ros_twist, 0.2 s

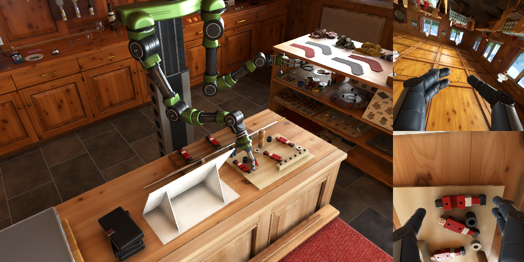R 623 -17 925, 0 0 -100, -100 -7 0, 125, tips 0 -71 146, 12 70 146, -12 71 147. L 456 544 1242, 97 19 13, -16 96 -21, 31, tips 0 25 146, 12 -24 147, -12 -24 147. Base. Camera 1492 -835 1967, -69 44 -58, 57 82 -6

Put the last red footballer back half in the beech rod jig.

right_twist: {linear: {x: -0.011, y: -0.006, z: -0.051}, angular: {x: 0.00, y: 0.00, z: 0.00}}
right_gripper: {position: 0.125}
right_thumb: {thumb_x: 0.000, thumb_y: 0.000, thumb_z: 0.000}
right_index: {index_x: 0.000, index_y: 0.000, index_z: 0.000}
right_middle: {middle_x: 0.000, middle_y: 0.000, middle_z: 0.000}
left_twist: {linear: {x: 0.000, y: 0.000, z: 0.000}, angular: {x: 0.00, y: 0.00, z: 0.00}}
left_gripper: {position: 0.031}
left_thumb: {thumb_x: 0.000, thumb_y: 0.000, thumb_z: 0.000}
left_index: {index_x: 0.000, index_y: 0.000, index_z: 0.000}
left_middle: {middle_x: 0.000, middle_y: 0.000, middle_z: 0.000}
cmd_vel: {linear: {x: 0.000, y: 0.000}, angular: {z: 0.00}}
